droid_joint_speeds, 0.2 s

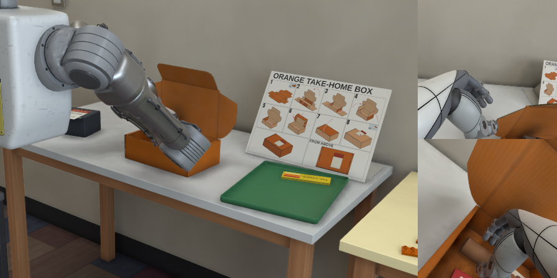R joints 47 13 -60 93 8 -87 72, 657 47 810, 6 0 -100, 100 -1 6, 43, tips 14 21 134, 25 80 135, 6 80 135, -11 81 131. L joints 37 52 -29 112 53 -58 78, 707 201 999, 11 -70 -71, -98 -19 3, 33, tips 15 -26 134, 25 -75 135, 7 -76 135, -11 -77 132. Torso joints 694. Base. Camera -714 -1077 1394, 78 54 -31, 57 -82 4

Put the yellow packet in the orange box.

[0.01, 0.00, 0.01, 0.01, 0.00, -0.01, -0.01, 0.58, 0.000, 0.000, 0.000, 0.000, 0.000, 0.000, 0.000, 0.000, 0.000, 0.000, 0.000, 0.000, 0.00, 0.00, 0.00, 0.00, 0.00, 0.00, 0.00, 0.68, 0.000, 0.000, 0.000, 0.000, 0.000, 0.000, 0.000, 0.000, 0.000, 0.000, 0.000, 0.000, 0.000, 0.000, 0.000, 0.00]
